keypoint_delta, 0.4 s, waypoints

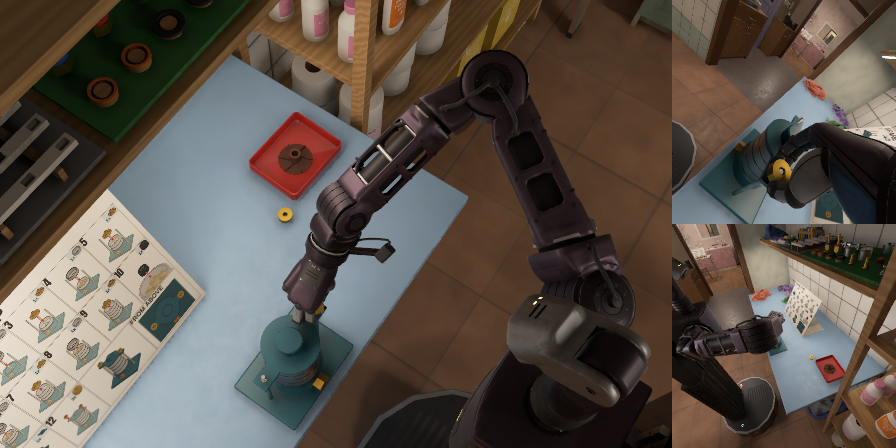R -26 1135 364, 0 100 1, -55 0 -84, 21, tips 12 22 104, 20 55 106, 6 56 105, -8 34 50, -18 33 45. Base. Camera 1305, 1 91 41, 100 -1 0

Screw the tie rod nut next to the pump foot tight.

R500500497501501481504501519t501514497i498491498m500494498r500501498l500501498 B500500500
